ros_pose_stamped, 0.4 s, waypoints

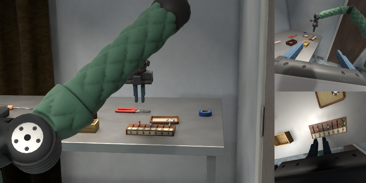R 808 -540 148, 10 -2 -99, -21 -98 0, 16. L 717 110 241, -1 -100 -7, -100 1 -4, 110. Camera -1019 -479 619, 97 -3 -23, -4 -100 -3
right_pose: {position: {x: 0.8082, y: -0.5403, z: 0.1476}, orientation: {x: 0.993, y: -0.107, z: 0.053, w: 0.003}}
right_gripper: {position: 0.0160}
left_pose: {position: {x: 0.7168, y: 0.1098, z: 0.2412}, orientation: {x: 0.503, y: -0.532, z: 0.490, w: 0.473}}
left_gripper: {position: 0.1100}

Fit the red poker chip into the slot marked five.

right_pose: {position: {x: 0.8406, y: -0.5355, z: 0.0870}, orientation: {x: 0.994, y: -0.106, z: 0.003, w: 0.000}}
left_pose: {position: {x: 0.7167, y: 0.1104, z: 0.2414}, orientation: {x: 0.502, y: -0.532, z: 0.491, w: 0.473}}
